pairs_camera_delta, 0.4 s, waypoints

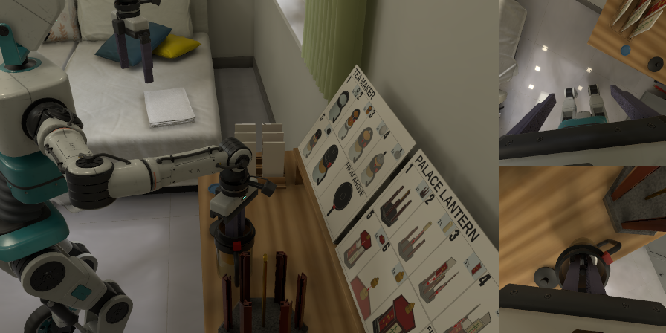R -35 188 1208, 0 83 56, -55 47 -69, 13. L -334 -281 1461, 0 83 56, 65 42 -63, 128. Base. Camera 926, 0 -83 -56

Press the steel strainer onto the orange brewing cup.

R: position x=+0 y=+3 z=+2 rotation rx=+0.0 ry=+0.0 rz=-0.1 grip=+12 | L: position x=+0 y=+0 z=+0 | base forward=+0 left=+0 turn_left=+0.0
